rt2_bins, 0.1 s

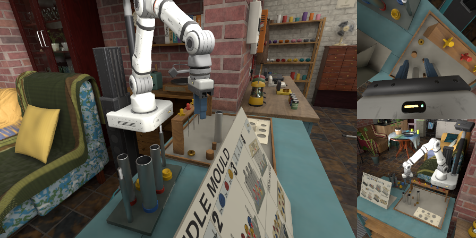R 500 -289 194, 1 -1 -100, -63 78 -1, 41. Base. Camera 667 -841 416, -38 84 -39, 92 40 -5

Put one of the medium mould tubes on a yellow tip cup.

0 133 146 127 128 128 128 159 128 128 128
